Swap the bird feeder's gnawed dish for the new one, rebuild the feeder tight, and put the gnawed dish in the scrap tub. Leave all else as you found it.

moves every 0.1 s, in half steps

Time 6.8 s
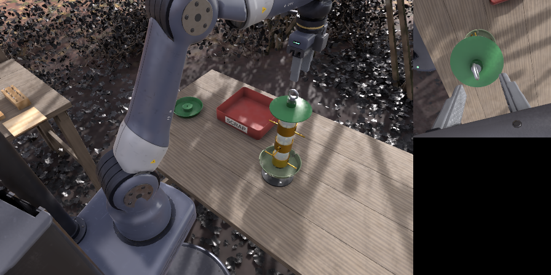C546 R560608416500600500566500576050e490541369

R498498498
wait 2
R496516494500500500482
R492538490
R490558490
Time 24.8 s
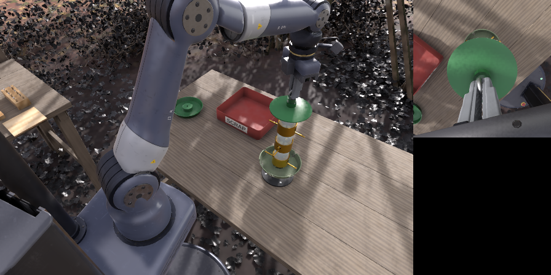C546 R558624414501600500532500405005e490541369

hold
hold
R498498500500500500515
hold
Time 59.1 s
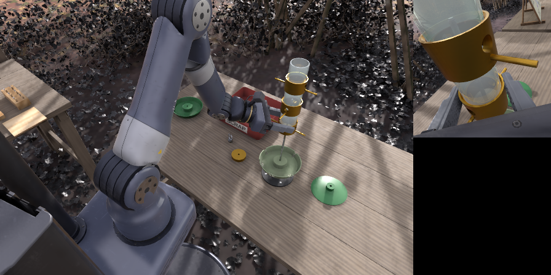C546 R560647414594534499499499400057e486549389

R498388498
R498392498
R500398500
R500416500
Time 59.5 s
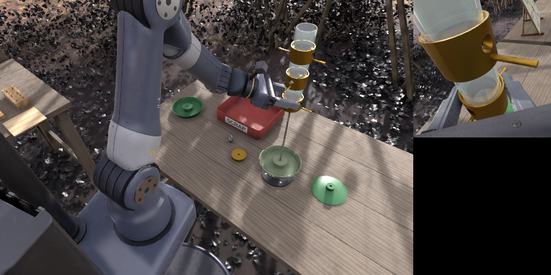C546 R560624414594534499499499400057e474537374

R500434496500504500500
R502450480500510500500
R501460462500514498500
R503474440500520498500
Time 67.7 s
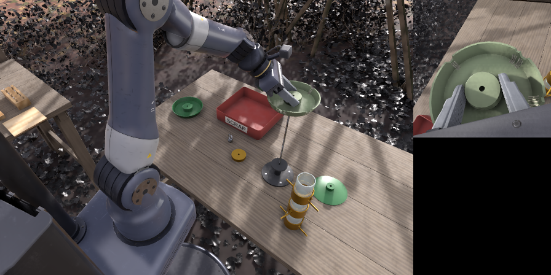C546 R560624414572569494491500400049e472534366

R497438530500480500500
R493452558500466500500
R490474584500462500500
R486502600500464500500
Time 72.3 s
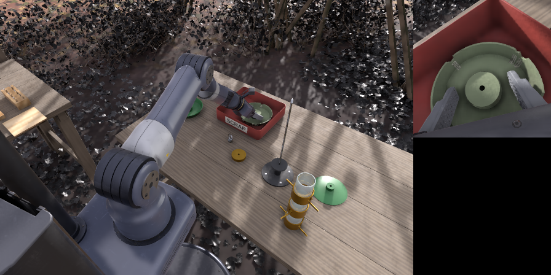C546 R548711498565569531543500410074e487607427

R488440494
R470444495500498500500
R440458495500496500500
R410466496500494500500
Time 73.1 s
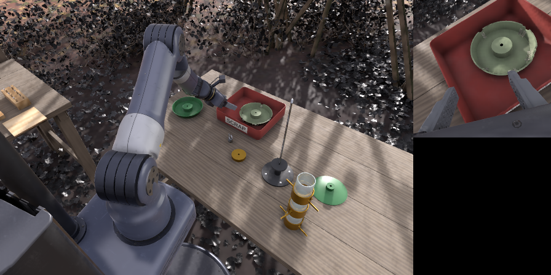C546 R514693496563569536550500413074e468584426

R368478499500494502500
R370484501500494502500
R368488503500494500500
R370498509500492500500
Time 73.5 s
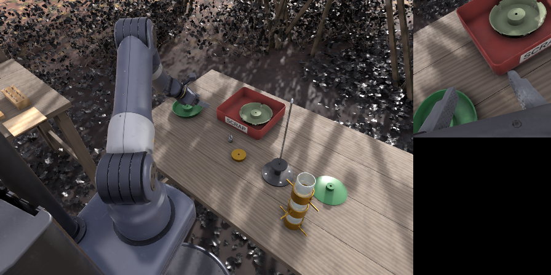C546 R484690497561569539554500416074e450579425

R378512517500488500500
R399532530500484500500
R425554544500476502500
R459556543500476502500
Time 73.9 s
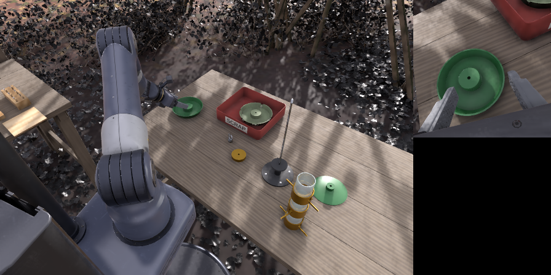C546 R461697503555569546564500423074e437587427

R491540532500480500500
R502522518502488500500
R504508506
R502498500500498500500
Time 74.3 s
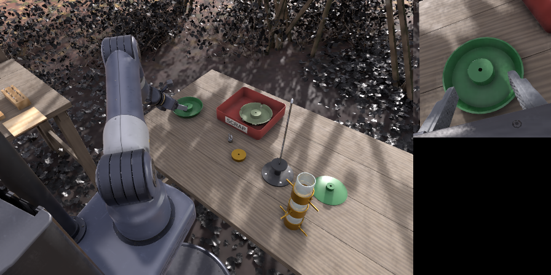C546 R460703508551569551571500429074e438593430

hold
hold
R510510510
R521524522
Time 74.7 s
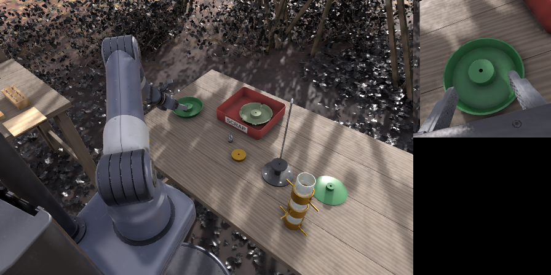C546 R461704509551569551571500430074e438594430

R529538529
R531540531
R529534525
R518522516
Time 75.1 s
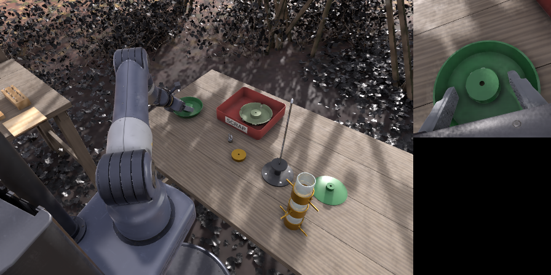C546 R467712516551570551571499430074e442605433

R510508508
R504500500
hold
R500498498500500502460
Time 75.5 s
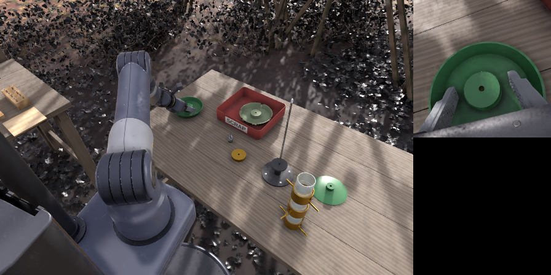C546 R468714517551569551571499430074e443607434

hold
R500498498502500500500
hold
hold
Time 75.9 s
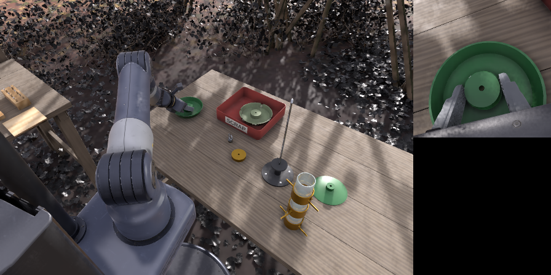C546 R468714517550569552571500430048e443607434

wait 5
R502496498
hold
hold
hold
R500482500
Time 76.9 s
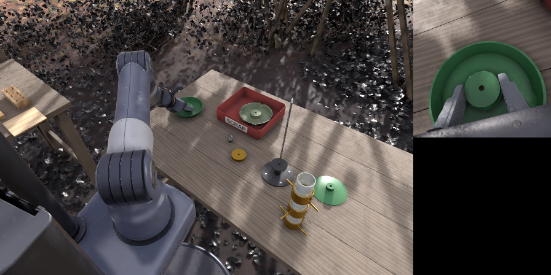C546 R468713517550569551571500430048e443607434

R502468498
R508458490500504500500
R517450478500508500500
R535432459500508500500
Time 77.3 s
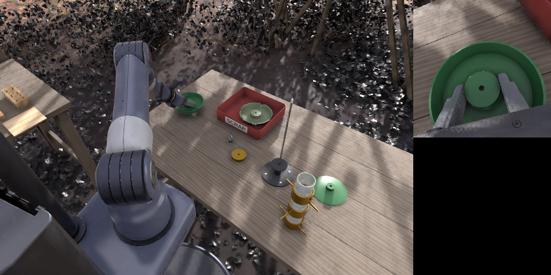C546 R471704514552569550569500428048e444599432

R553420443500506500500
R562414432500506500500
R564414428
R566412424
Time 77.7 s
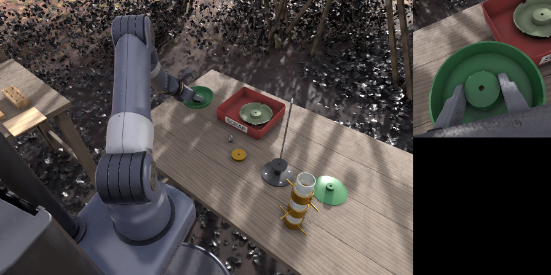C546 R484685500553569548567500426048e451577424

R566414424500502500500
R566416426500504500500
R568414424
R568414424498504500500
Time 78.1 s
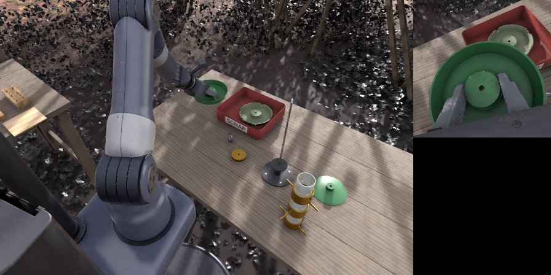C546 R499667484554570547566501425048e460558410

R566414426498506500500
R566416426500508498500
R568416424500508498500
R568416424500510500500
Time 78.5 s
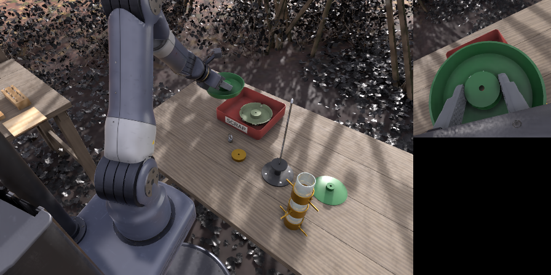C546 R513648468557570544561500421048e465544392

R568416422500514500500
R566418422500516500500
R568418422500520500500
R570420420500524500500
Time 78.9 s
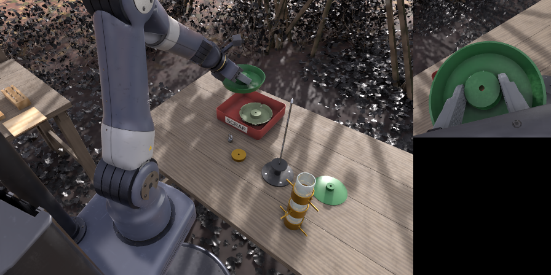C546 R528630451562570536550501414048e465535373

R572422420500528498500
R574426416500532498500
R576436412500538500500
R580452408500544500500
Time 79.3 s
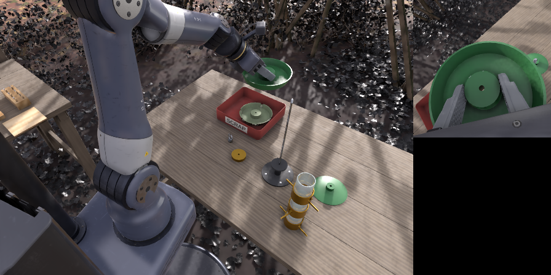C546 R545616432569570520527501404048e464531361

R578474406498548500500
R568504416498546498500
R556530431500540498500
R535536457500528498500
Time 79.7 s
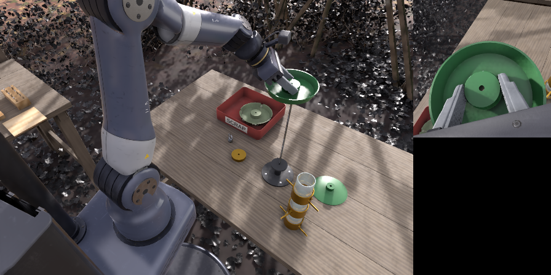C546 R558618416572570497496501400048e468532362

R518530480500518500500
R506516494
R500504498
R498498500500500498500
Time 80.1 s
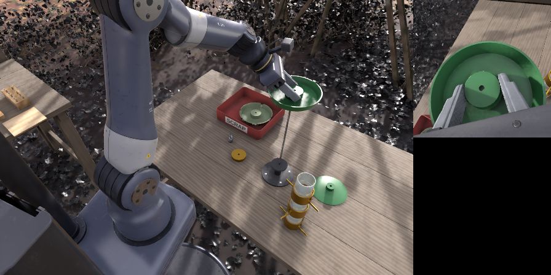C546 R560621414571570493490500400048e471533365

hold
hold
R500500498
hold
R500500498
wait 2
R498500498
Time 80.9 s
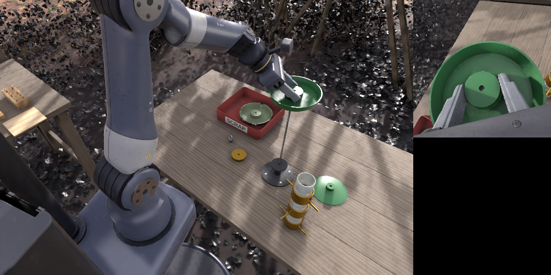C546 R560621414572569493490500400048e471534365

hold
hold
R500504500
R500512500
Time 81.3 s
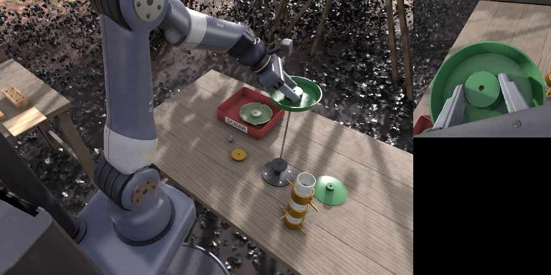C546 R560622414572569493490500400048e471534366

R500520500
R498530498
R498552498
R500576500
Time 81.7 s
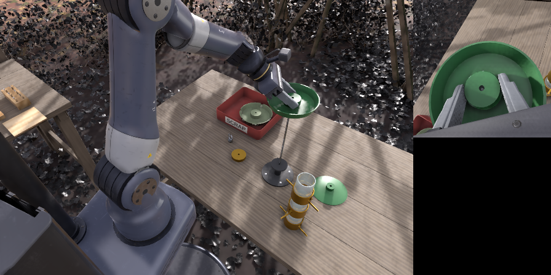C546 R559630414572569493490500400048e474535369

R500594500
R500602498
R500604498
R500602498
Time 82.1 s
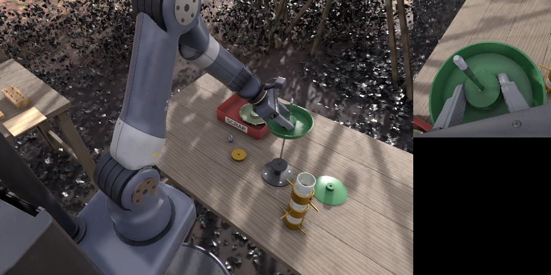C546 R560652414572569493490500400048e484543381

R500604498
R500604498
R498604498
R498602498
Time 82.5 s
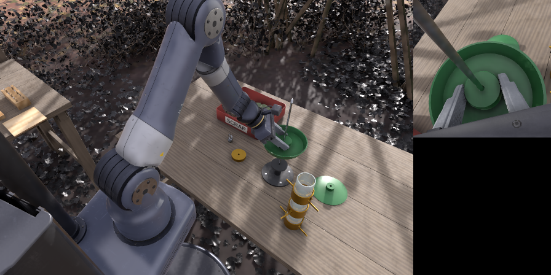C546 R560675414572569493490500400048e495557393

R498600498
R500590498
R500568498
R498544498
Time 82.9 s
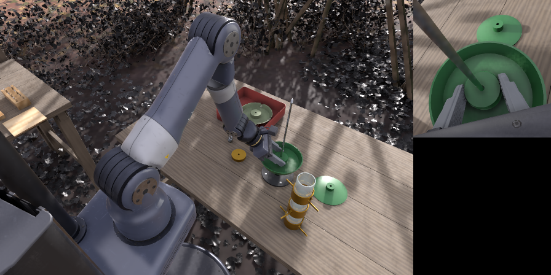C546 R560695414572569493490500400048e503572402

R498526498
R500514498
R500506500
hold
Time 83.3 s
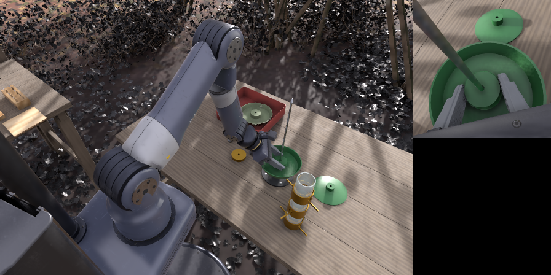C546 R560699414572569493490500400048e505576404

hold
R500502498500500500512
hold
hold
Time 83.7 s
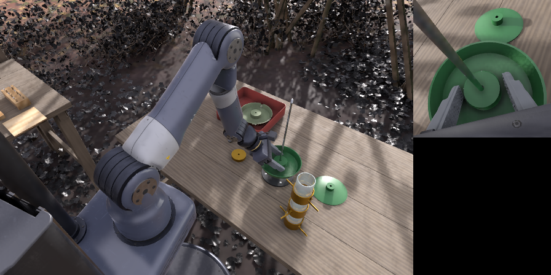C546 R560699414572569493490500400060e505576404

hold
R492492500500500500514
R482482500
R468468501500500500516
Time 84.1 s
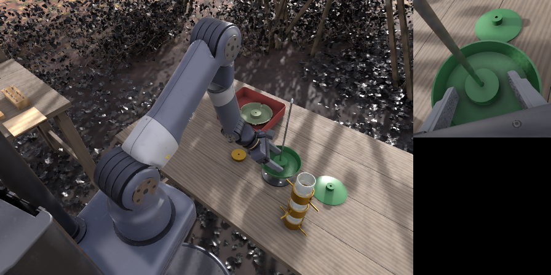C546 R557697414572569493490500400078e503574404

R454456501500500498500
R442452485500500494500
R433458460500498492500
R430474432500498494500
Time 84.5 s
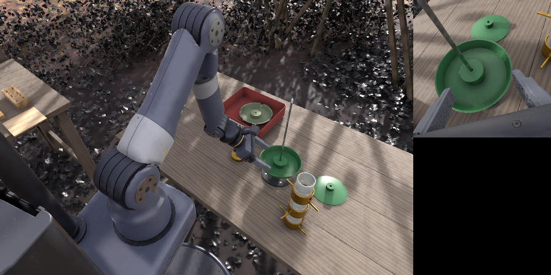C546 R544688409575566494491501400085e494565404

R438494411498500496500
R456516399498502496500
R477538395500504494500
R504552398498508486500
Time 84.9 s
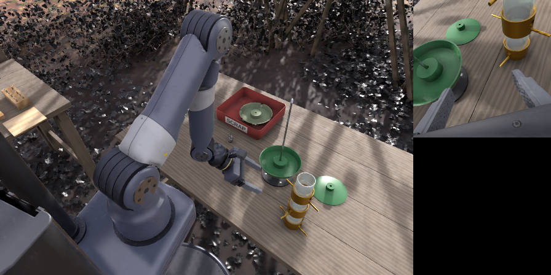C546 R536692387577563492489500401085e499570404

R528562405495518474500
R544558421493524466500
R554550435491526462500
R549534455491522468500
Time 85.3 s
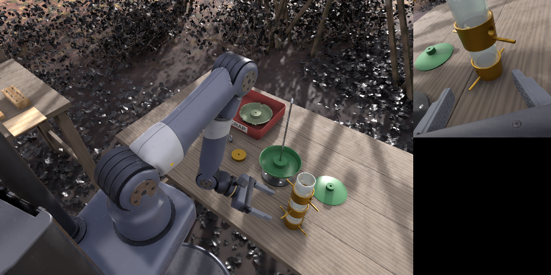C546 R546705371587542475473500404085e515598407

R535518473493514478500
R520508488496508488500
R508502494
R502498500500502498500
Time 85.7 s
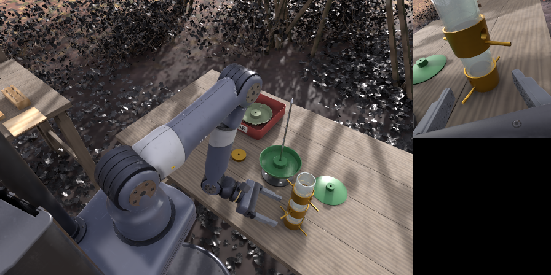C546 R550706368589534470468500405085e518607406

R500498500
hold
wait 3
R500498500
hold
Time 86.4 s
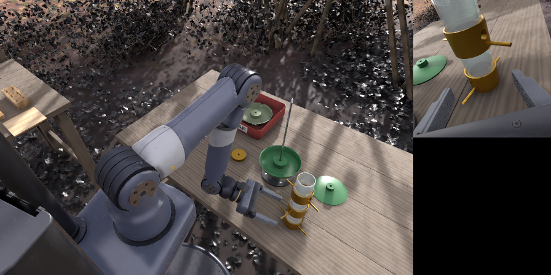C546 R550706369589534470468500405085e518606406

hold
hold
R508504496
R520508492
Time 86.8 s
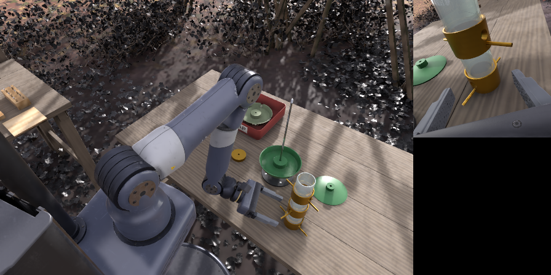C546 R551707368589534470468500405085e518607405

R534512487
R542514483
R544514483
R542512483
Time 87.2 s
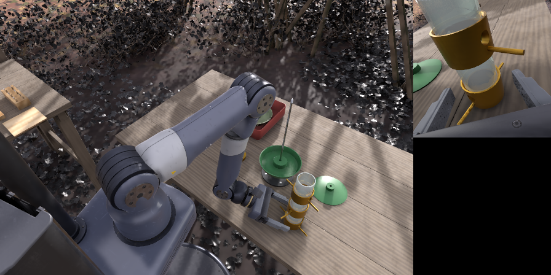C546 R560710365589534470468500405085e525608397

R532508487
R520504492
R510500496
hold
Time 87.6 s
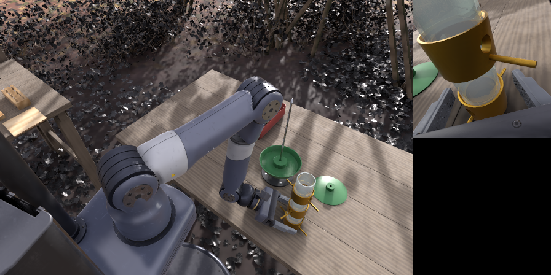C546 R564711363589534470468500405085e529609392

hold
R498498500500500500460
R498498500500500500460
R498500500500500500462
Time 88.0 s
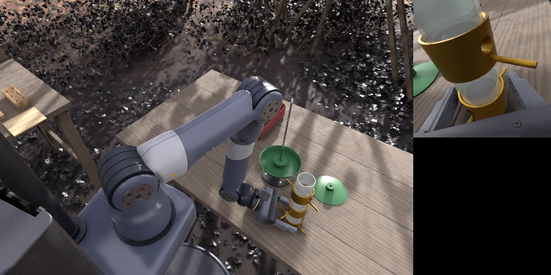C546 R564710364589534470468500405068e529608392

hold
hold
hold
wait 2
R500488498
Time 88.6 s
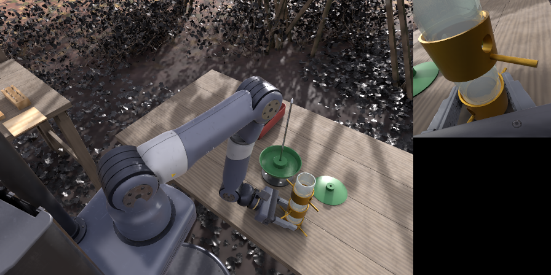C546 R564711364589534470468500405057e529609393

R500474500
R500452502500498500500
R498430504500496498500
R498408510500496498500
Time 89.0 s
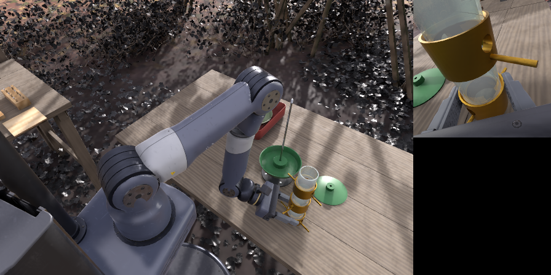C546 R564701364589535471469500405057e527599391

R498394518
R497390522
R497390522
R497390524500498498500
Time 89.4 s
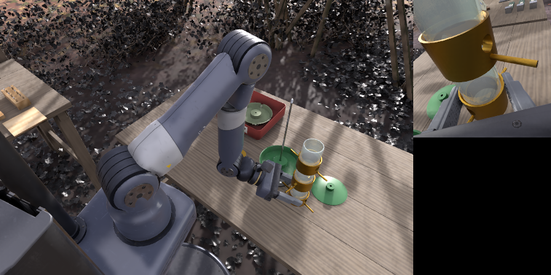C546 R564678369589535472470500405057e516574389

R497392526
R497390528
R497392528
R497390532
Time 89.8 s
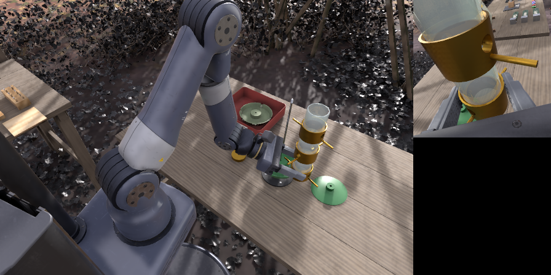C546 R563655375590534473471500404057e499551382

R497392532
R497392536500498500500
R495394540500496500500
R495398546500496498500
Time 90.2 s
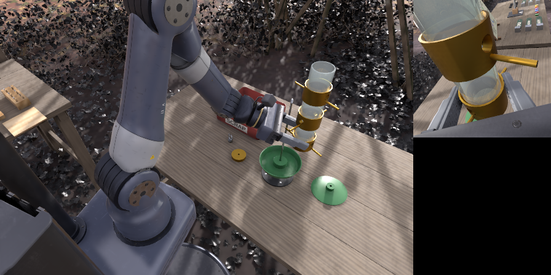C546 R562632383590535474472499404057e480537370

R497402552500494498500
R497414560500490498500
R496430566500486500500
R496454572500484500500
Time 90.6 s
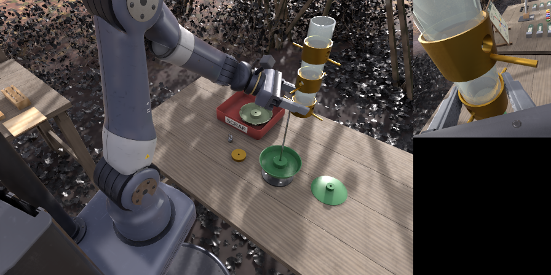C546 R561613396592535480479499402057e469532363

R496480574500480498500
R498506570500478498500
R498522562502478500500
R499534540502484500500
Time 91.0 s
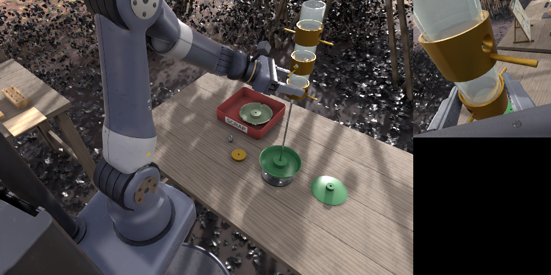C546 R560613412594535495495500400057e469533367

R498542516500490500500
R500560504
R500578500
R500596498
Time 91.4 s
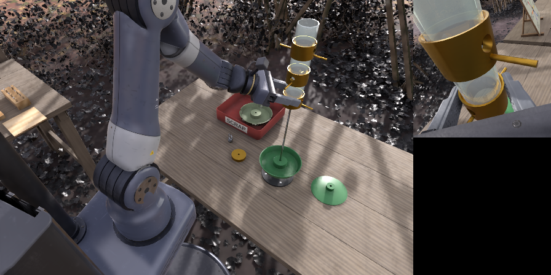C546 R560627414594535499499500400057e476538375

R498606498500500498500
R500608498
R500610498
R500606498
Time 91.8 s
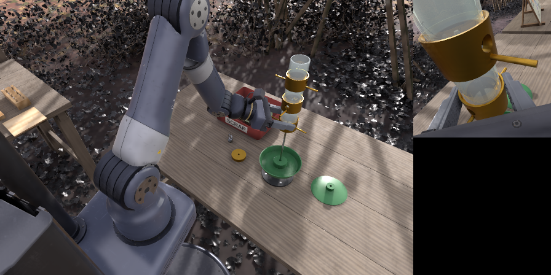C546 R561651414594534499499500400057e488551392

R498606498
R498606498
R498604498
R498592498
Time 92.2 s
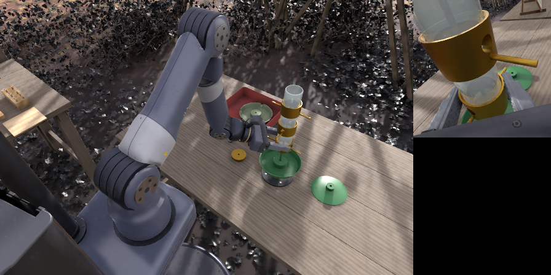C546 R560675414594534499499500400057e498571406

R498574498
R498548500
R498530498
R498512498
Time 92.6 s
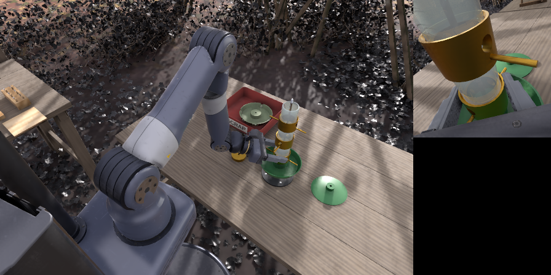C546 R560688414594534499499500400057e502583411

hold
hold
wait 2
R500502498
R500506498
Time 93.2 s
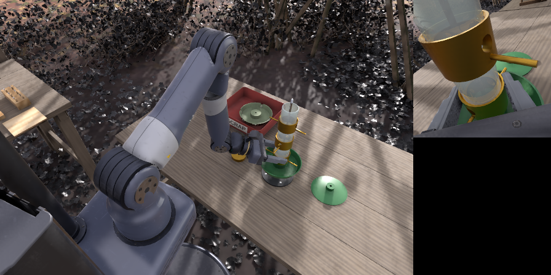C546 R560688414594534499499500400057e502584411

R500510498
R498510498
R498510498
R498506498
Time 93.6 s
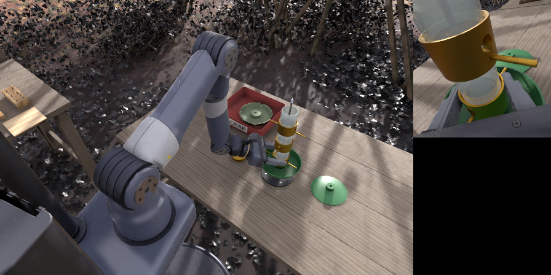C546 R560691414594534499499500400057e503587412

R500502498
hold
hold
R500502498500500500511
hold
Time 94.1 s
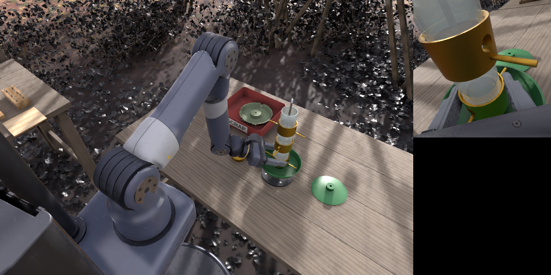C546 R560692414594534499499500400058e503587412

hold
hold
R490496498500500500516
R474494501
